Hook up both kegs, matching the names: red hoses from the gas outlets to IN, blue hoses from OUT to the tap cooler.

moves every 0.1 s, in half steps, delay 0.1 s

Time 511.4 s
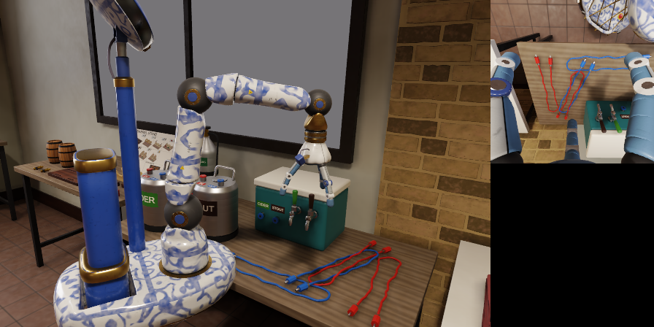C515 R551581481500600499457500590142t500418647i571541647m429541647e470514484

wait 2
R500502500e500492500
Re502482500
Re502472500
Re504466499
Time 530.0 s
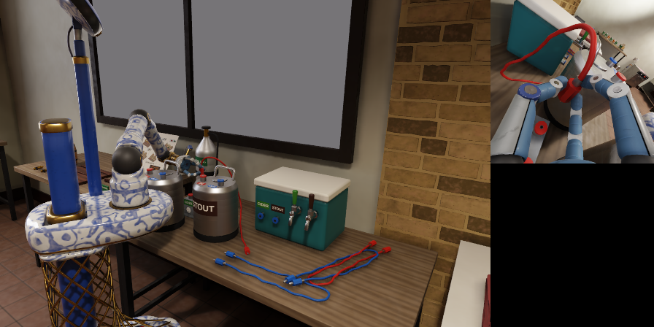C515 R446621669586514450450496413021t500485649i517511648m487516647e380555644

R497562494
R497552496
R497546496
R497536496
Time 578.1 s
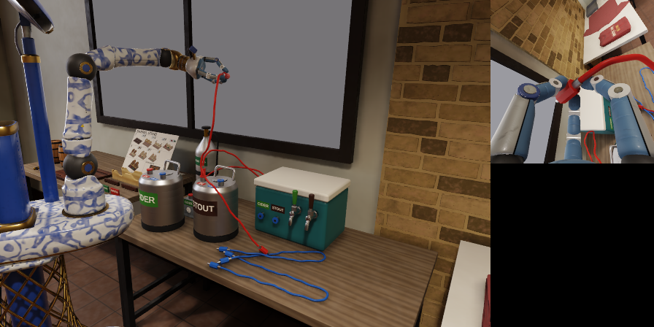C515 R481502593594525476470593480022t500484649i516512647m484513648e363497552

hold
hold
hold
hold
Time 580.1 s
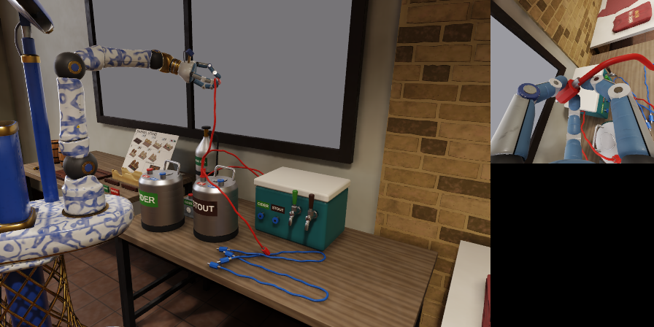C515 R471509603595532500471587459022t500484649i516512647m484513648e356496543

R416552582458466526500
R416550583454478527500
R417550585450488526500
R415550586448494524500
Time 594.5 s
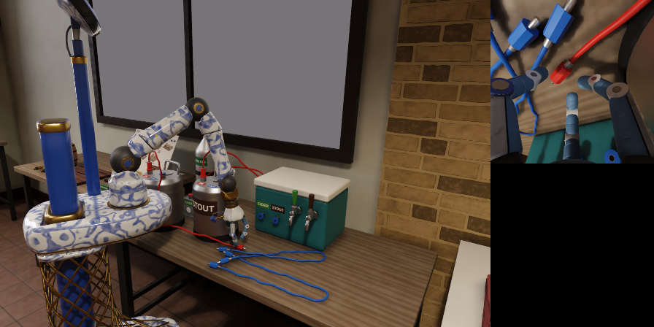C515 R495674589517599499516498599037t500455646i515509646m485509647e455537596

R500524502
R500512500
hold
hold
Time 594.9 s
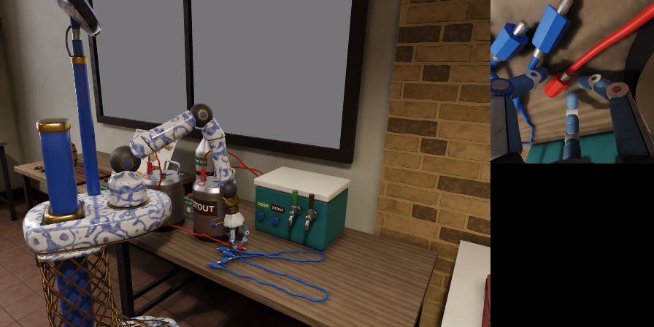C515 R495680589516599498516499599037t500455646i515509646m485509647e458541595

hold
Rt500521500
Rt500520504
Rt500521503
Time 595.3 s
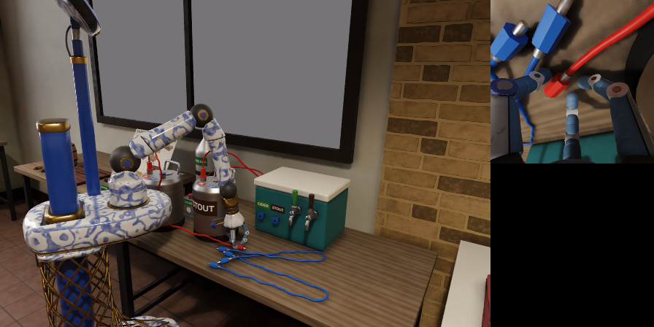C515 R495680589516599498516499599030t500466647i515509646m485509647e458541594

Rt500523498
R500500502t500528494m500499500
Rt500530490m501496499
Rt500533486i500496500m501490498
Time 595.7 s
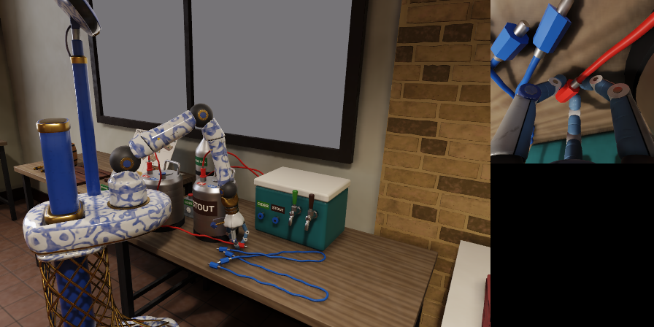C515 R495680589517599498516499599023t500484651i515513647m485515648e458541595

Rt500537478i500490498m502481495
Rt500537473i500482497m503473493
Rt500534474i499475494m506472491
Rt500531475i496473492
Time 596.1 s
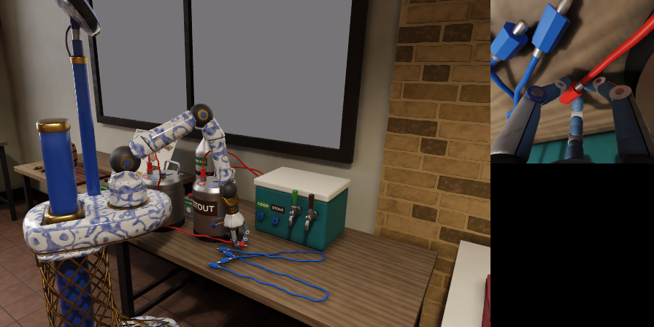C515 R495680589517599498516499599023t500489649i515517648m484519648e458541595

hold
hold
hold
R497470496498498502500
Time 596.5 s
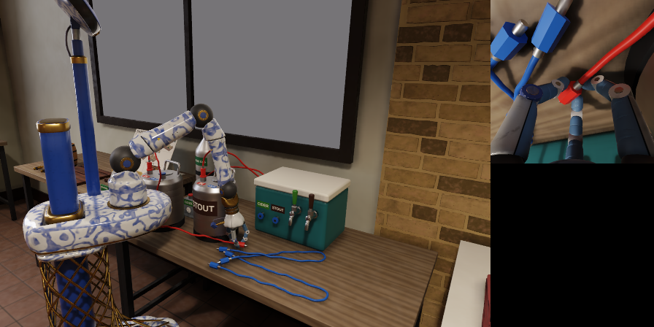C515 R495680589516599498516499599022t500487648i516513647m485518647e458541594

R497438494499494504500
R497406496498486513500e433456566
R500386492496478521500e430460560
R500372492494468532500e441464540
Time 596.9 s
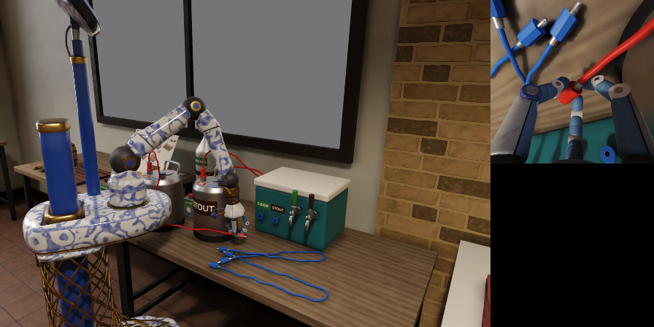C515 R495666588510599499509500600022t500487648i516513647m485518647e450535602

R500370488491462538500e460470516
R500372488488458541500e478480502
R500372492486454543500e489486496
R497372505485450540500e486488501
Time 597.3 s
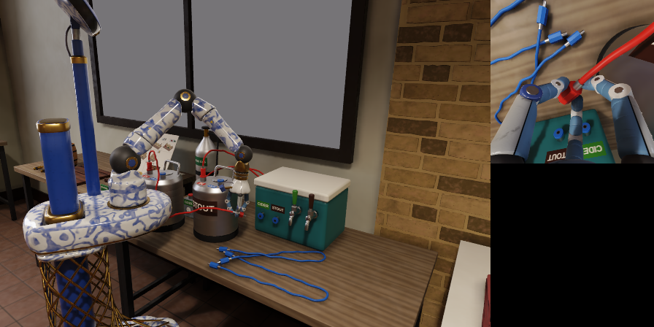C515 R494639586485599492481505598022t500487648i516513647m485518647e441528607

R492376520483448530500e475484509
R485378538482444522500e458476516
R481382549480444514500
R478388555477446509500
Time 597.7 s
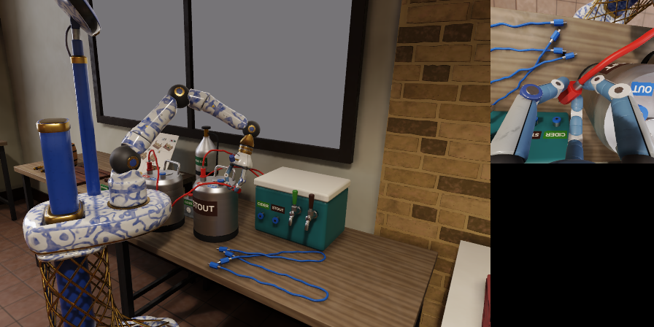C515 R492612590474592472444509583022t500487648i516513647m485518647e435524608

R477390561476446503500
R474392566477446498500
R471392571477446496500e427476514
R470396575476446494500
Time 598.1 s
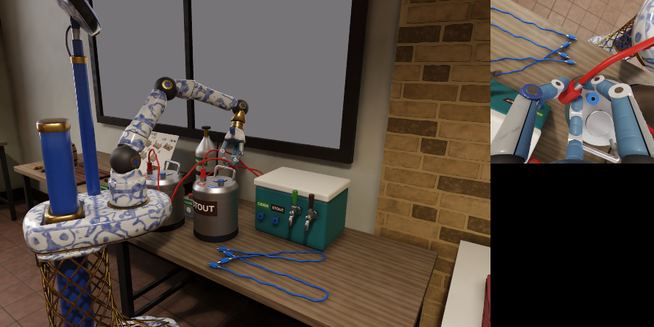C515 R487589602489586450418520553022t500487648i516513647m485518647e421516610

R470398577476446490500
R468400577477446488500
R468404577479446486500
R469404581481446485500
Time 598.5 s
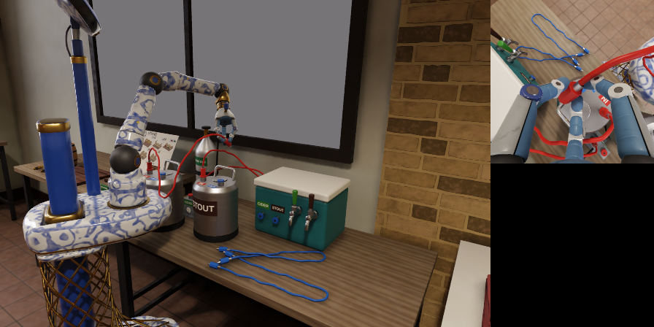C515 R482568617517577438407533515022t500487648i516512647m485518647e406512611

R467406584481446485500e446490494
R466410586483446485500e448492496
R464412588482446483500
R463418591484446483500
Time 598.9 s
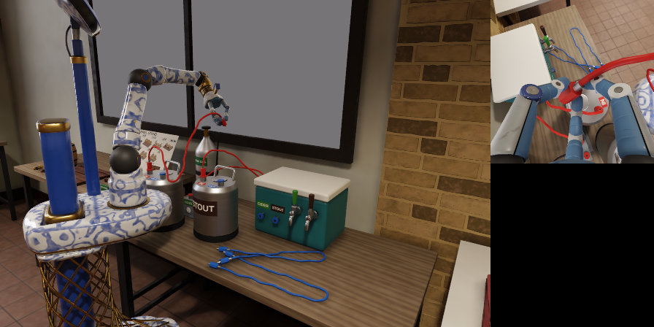C515 R476548635549565442413543475022t500487648i516512647m485518647e395509609

R461422593487448484500
R460428597491448485500
R461434601493450485500
R457442604495452485500
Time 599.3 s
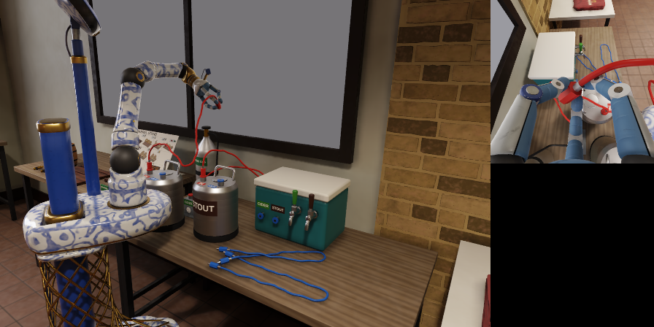C515 R469532655574554461434548442022t500487648i516512647m485518647e388508607

R456450608497454484500
R456460608501456485500
R454470611504458487500e478518523
R455484613508462490500
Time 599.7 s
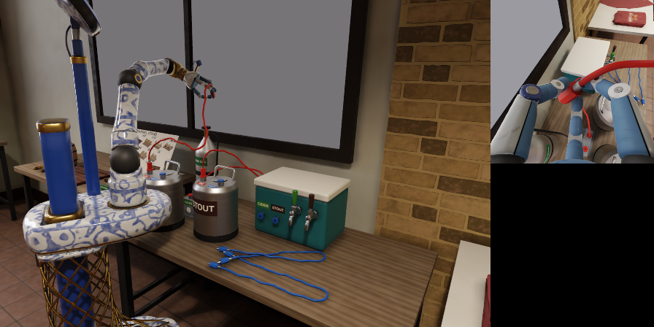C515 R461522678588546486461553425022t500487648i516512647m485518647e384509610

R453494615511466492500
R453506615515470493500
R453516615518472497500
R453526613518474497500
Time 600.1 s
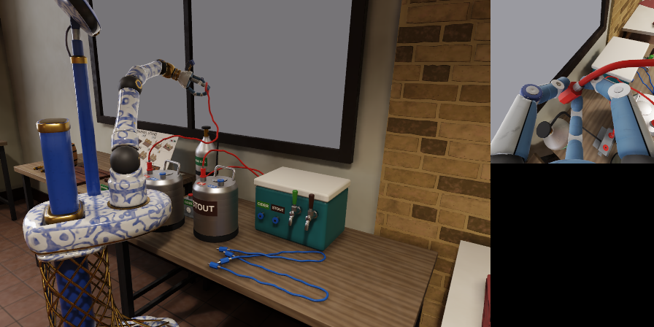C515 R451521703591541510481561423022t500487648i516512647m485518647e381516618

R454536611516474497500
R456546598511474494500
R460554585506476491500
R470556555498480490500
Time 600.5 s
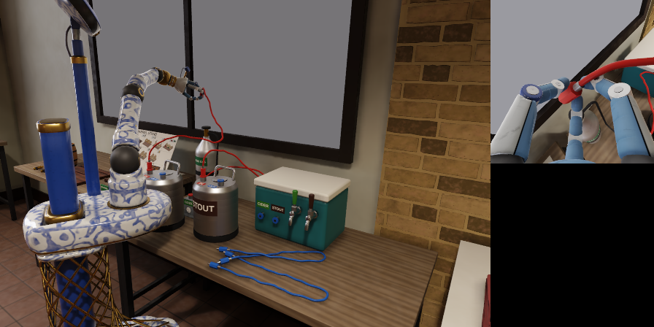C515 R441529726588536530497568427022t500487648i517512647m485518647e380525627

R481552528494486491500
R492530510495492493500
R496510503
R500502500500498500500
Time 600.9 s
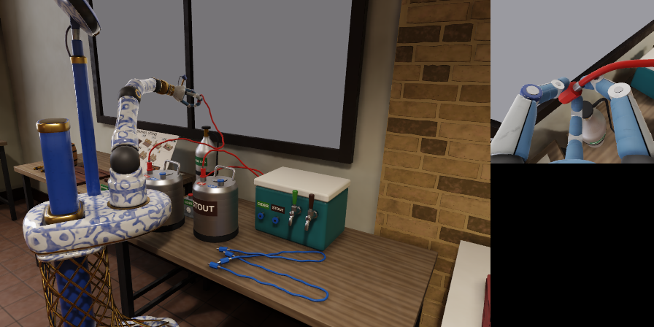C515 R437537732588531537508566425022t500488648i517512647m485518647e376527628

hold
hold
hold
hold
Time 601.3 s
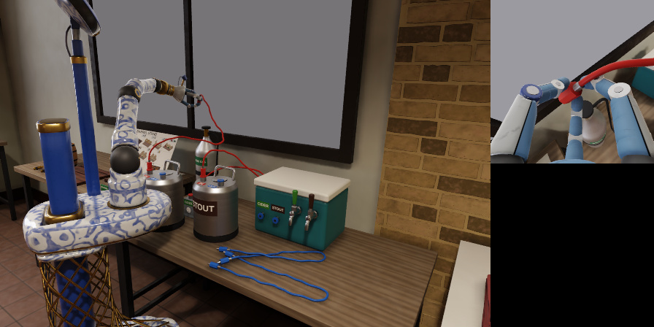C515 R437537732587531537508566425022t500488648i517512647m485518647e376526628

hold
hold
hold
hold
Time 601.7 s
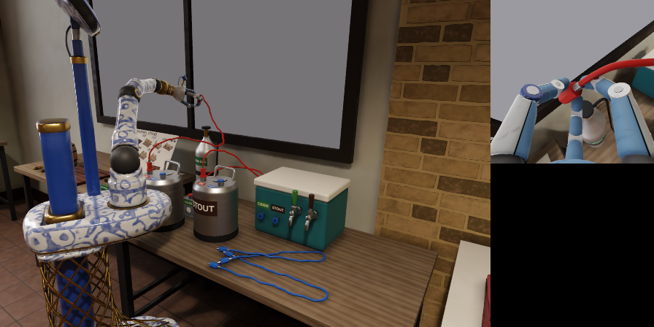C515 R437537732587532537508566425022t500488648i517511647m485518647e376526628

hold
hold
hold
hold
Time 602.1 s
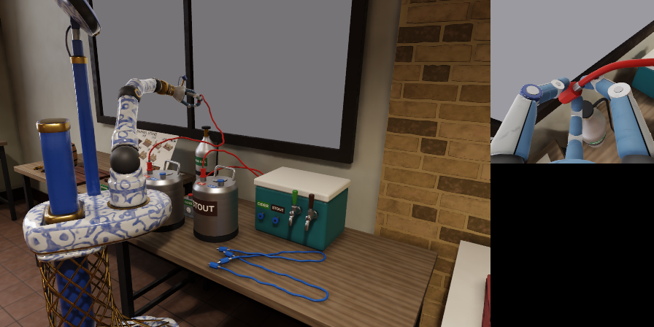C515 R437537732587532537508566425022t500488648i517511647m485518647e376526628

hold
hold
hold
hold
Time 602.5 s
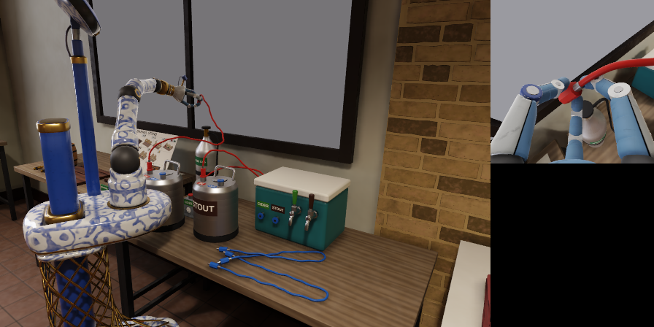C515 R437537732587532537508566425022t500488648i517511647m485518647e376526628

hold
hold
hold
R502522491489510494500
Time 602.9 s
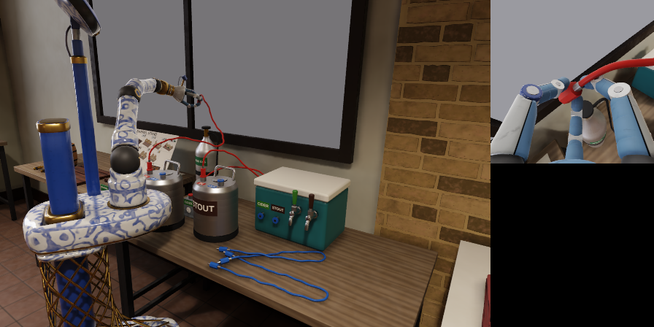C515 R437537732587532537508566425022t500488648i517511647m485518647e376526628

R502550481476518490500
R500578467460526485500
R497592452452530483500
R491594432448524484500e464534513
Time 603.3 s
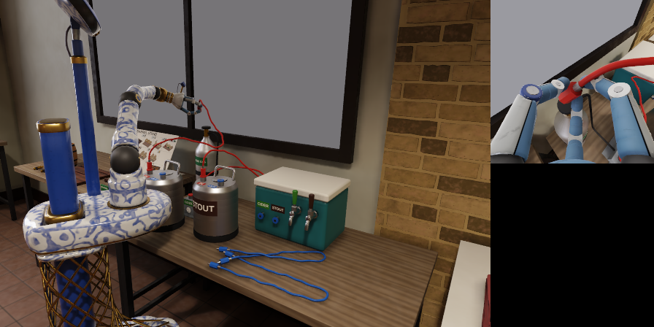C515 R438549726594530518501549413022t500488648i517511647m485518647e374533632

R486588417447516488500
R483576401450508493500
R482572398453508499500
R486568395458516504500
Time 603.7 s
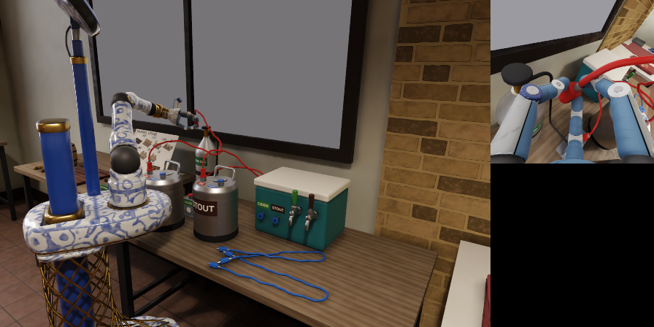C515 R435567708597525499495515401021t500488648i517511647m485518647e366534631

R492566398465530509500
R500570406478544514500
R505578422489552514500
R506596446494542511500e514552542
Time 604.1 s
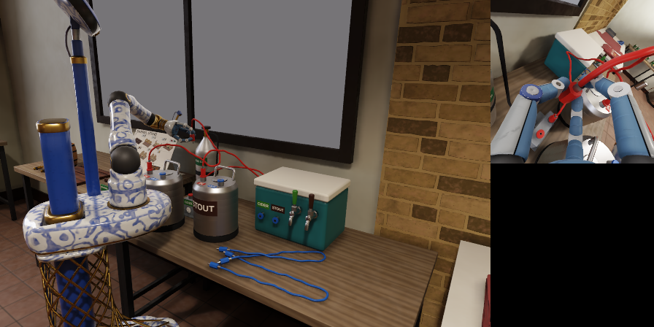C515 R433581687592529473473494404021t500488648i518510647m485518647e364532629

R501614465497528507500e506560540
R496622478e498560533
R495624487e496562529
R494624491500502502500e495566527
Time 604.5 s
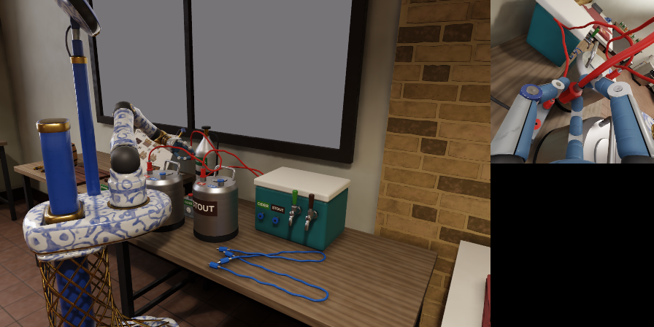C515 R433605680585531457458491410021t500488648i518509647m485518647e366544637

R494624491e497570525
R494614491e496566519
R496600491
R497578493
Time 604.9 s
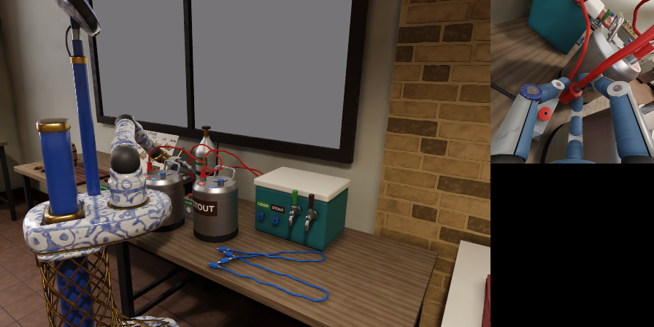C515 R432630678584531456457491410021t500488648i518508647m485518647e365559642

R497554494
R499528496
hold
hold
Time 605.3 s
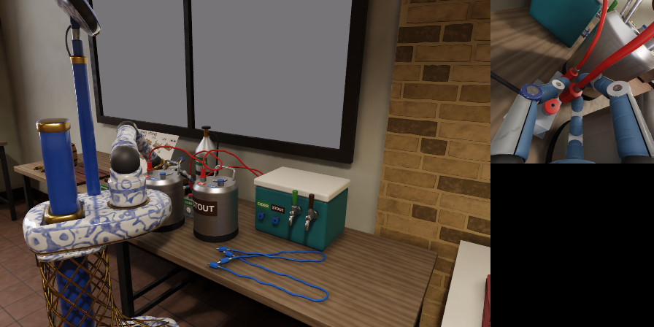C515 R432640677584532456457491410021t500488648i518507647m485518647e365567644

hold
hold
R500506502505500505500
R499514504508500509500
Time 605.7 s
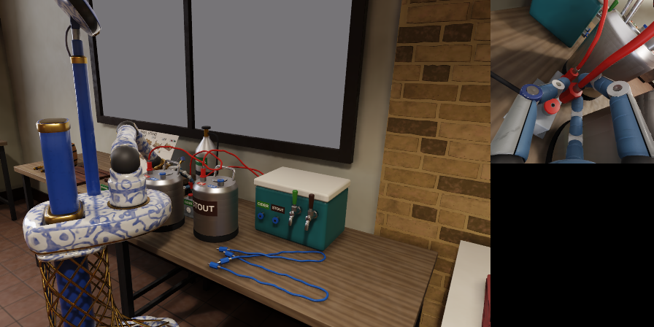C515 R432640677584532457457491410021t500488648i518507647m485518647e365567644

R501518504508500511500
R501516504506500511500
R500512502
R500510500502500502500
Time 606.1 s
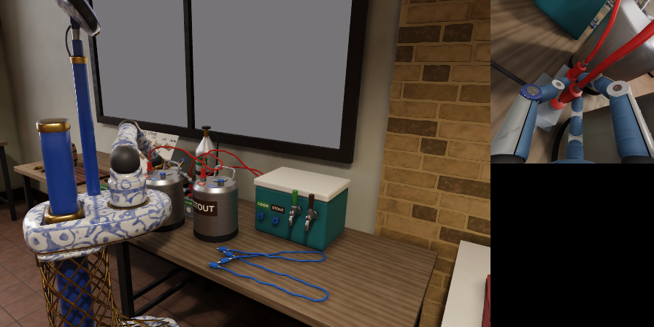C515 R431644678581541459458493410021t500488648i519507647m485518647e367565644

R500508500
R500508498t500505499i495503499
R502510498t500509498i492505499
R500514500t500513496i488506497
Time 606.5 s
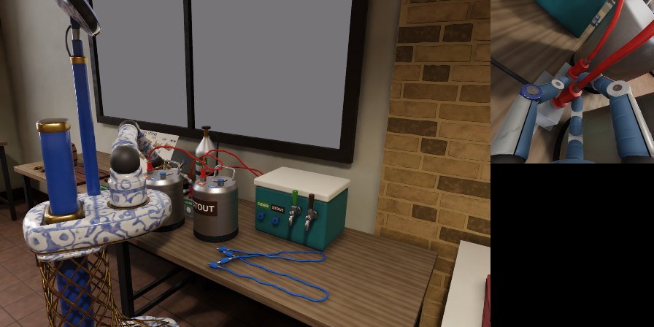C515 R431646678581541459458493410022t500486649i519508647m485517647e367566645

R502518502506500499500t500521491i489504497
R500518502509500496500t500528485i495499498
R500518502513500493500t500533479i499494498
R500522502517500493500
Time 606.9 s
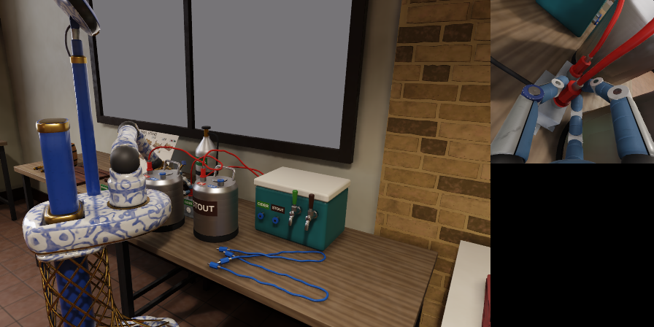C515 R431648678582541460457498410020t500486650i513514647m487517646e366567645

R500526502519500492500
R500524502517500495500t500506497i500490499
R500522500510498498500t500508496i498487498
Rt500513494i493486497
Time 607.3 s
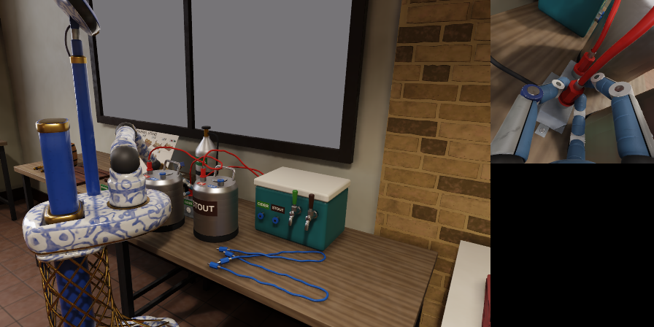C515 R431650678584540464457510410021t500486649i521509648m493518644e364569644

Rt500520490i485490494
Rt500526486i479493491
R503506506500500502500t500531482i474497488
R503500504487500507500
R500494502476500513500
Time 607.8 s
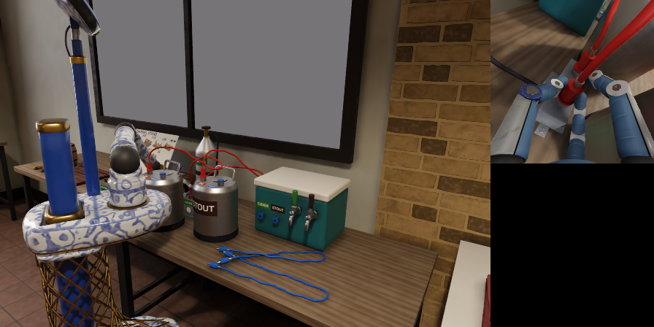C515 R431651678585540465458510410020t500486649i520507649m495517643e363569644

R500494500482500510500t500509496i492500497
Rt500513494i491498495
R500498500500500500500t500518491i489496493
Rt500524488i488495492
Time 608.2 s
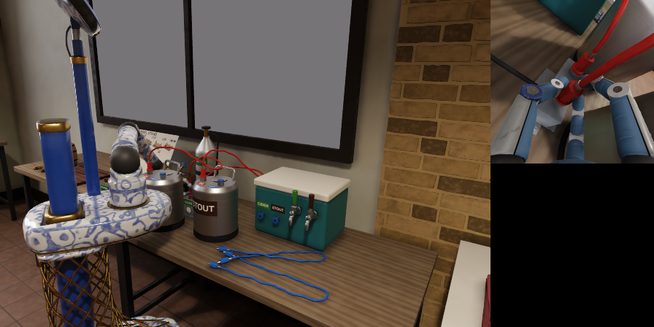C515 R431650677582541460458497409020t500485649i517511648m490516644e366568645

R501498504t500529483i487493492
R498496502t500534479i486491492
R498494502
hold
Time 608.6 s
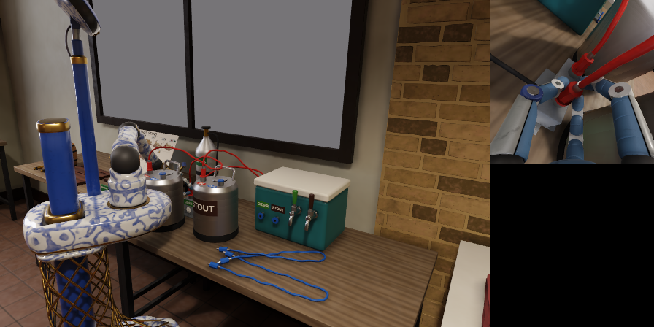C515 R431650677582541460458496409019t500487649i516511646m489516645e367568645

Rt500506497i500497501
Rt500510495i500494501
R498496502t500514492i500492501
Rt500521488i499493500
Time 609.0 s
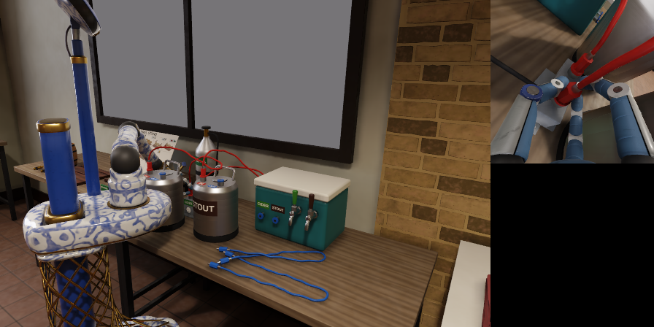C515 R431649677582541460457496410020t500485649i516509647m488515645e367568645

Rt500519490i498496499m504484495
R498496502t500506498i499501499m502495499
R496494501t500498501i500504500m500499500
R494492499502502500500t500498500m499499500e489500498
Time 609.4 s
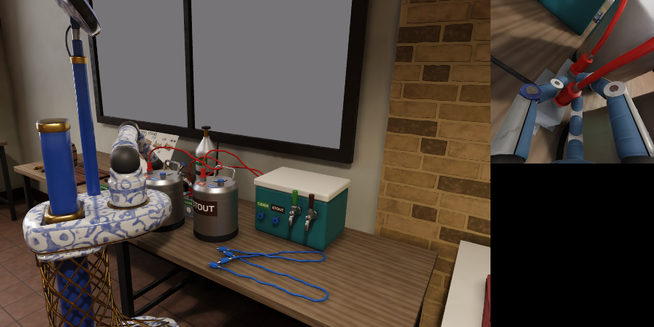C515 R431649677582541460458496410019t500485649i517505648m488516645e367567645

R491492498t500498500i502503500m498499500e492500500
R489490498500502500500t500498499i503502499m498500499e493496497
R484484501t500495498i505503499m494502500
R475468509t500489497i508506500m488503501
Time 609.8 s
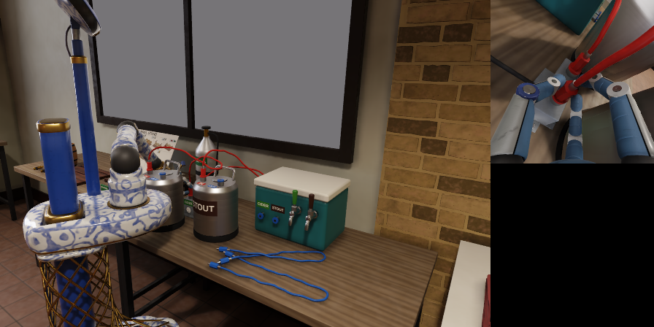C515 R430648677581542459457497410025t500480650i518509648m486516645e365567644

R469450518t500487496i509507500m485503502
R476426521t500492498i506504500m489501501
R488404521t500499499i502502499m495499500
R498384519m500498500
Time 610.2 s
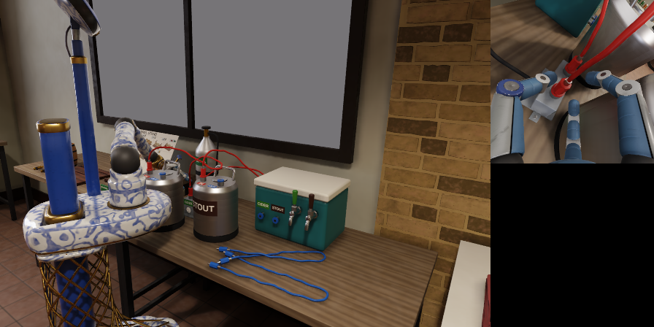C515 R425638680581542459457497410049t500467646i527515647m472518647e364561643

R501374516t500502500m502498500
R505370513500502498500m503498500e504440477
R508368509504502497500t500501500e501442475
R510368500513508491500
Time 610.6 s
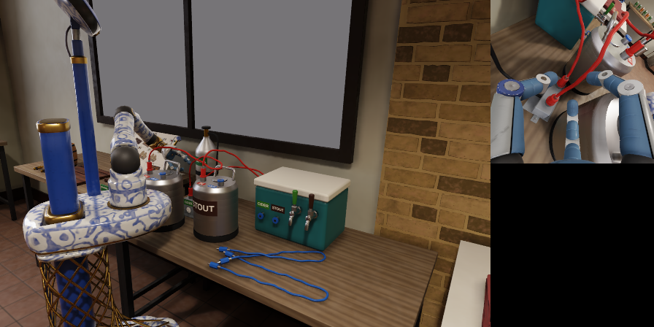C515 R424612684581542459456497410046t500469646i526515646m473516647e365547638

R510370488524514485500
R513374473533520479500
R518380458538526476500
R529396437537534472500
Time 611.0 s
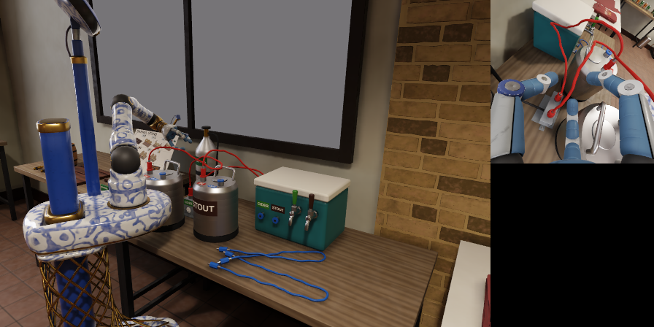C515 R427585682581541459449515415045t500470646i526515646m474516646e366534631

R539416417535544469500e499458464
R546438401530548468500e500466469
R550452392528552468500e506468470
R553462386526552468500
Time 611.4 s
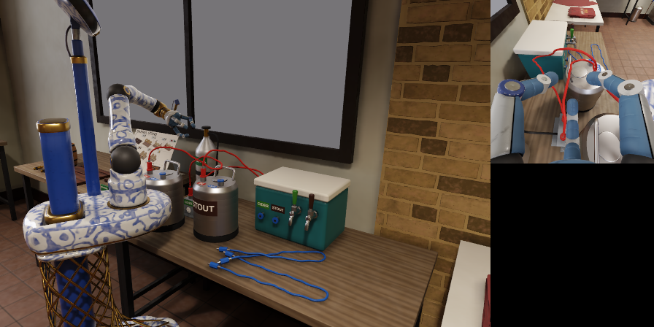C515 R434566665576537446435547441045t500470646i526515646m474516646e366523622

R555470383524554469500
R555482383523556469500
R557494383523558469500e525488493
R559508387523558469500e525496505
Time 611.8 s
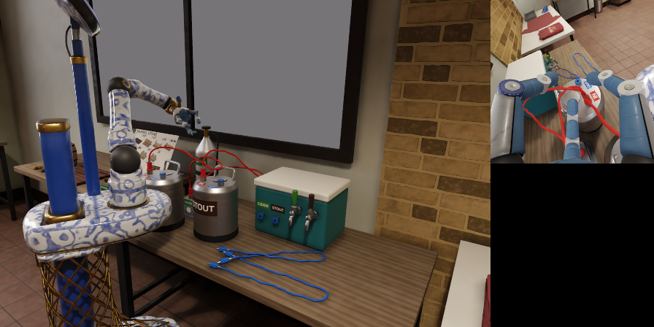C515 R444560640559534427433570478045t500470646i526515646m474516646e371516616

R555516394519556472500e531502512
R536512432513538481500
R513506475
R500500498500502498500
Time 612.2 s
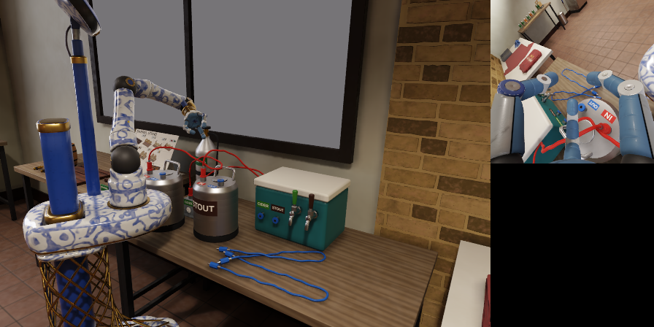C515 R454562619536536414445583511045t500470646i526515646m474516646e376516617

hold
R505502493502504498500
R524518457508524488500
R545536418514548477500
